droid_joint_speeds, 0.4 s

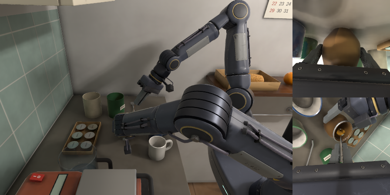R joints 37 8 37 119 -40 24 76, 479 -248 165, 56 9 -82, 63 60 49, 7. L joints -20 66 12 74 32 33 -93, 521 -216 50, 0 -76 -65, 100 0 0, 90. Torso joints 558. Camera 479 435 563, -5 -88 -48, -100 3 3

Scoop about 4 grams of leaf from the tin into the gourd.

[0.02, -0.03, 0.02, -0.03, 0.09, 0.04, -0.08, 1.00, 0.00, 0.00, 0.00, 0.00, 0.00, 0.00, 0.00, 0.25, 0.000]
